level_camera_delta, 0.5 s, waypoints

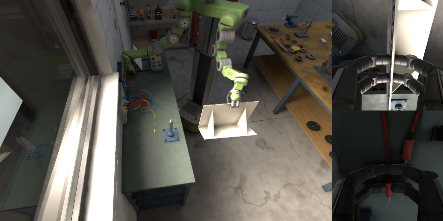R -380 1247 1473, 3 100 1, 99 -4 10, 0, tips 19 -3 130, 18 6 130, -18 12 129, -18 -10 130. L 482 1038 887, 0 100 -1, 9 -1 -100, 0, tips 18 13 129, 18 -2 128, -18 -2 129, -18 13 129. Base. Camera 1250, -1 78 63, 100 1 0

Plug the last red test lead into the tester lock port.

R500507500500500500520t499487501i500512500m500506502r500492501 L500499500500500500500t500490494i500516486m500516486r500482487 B500500500
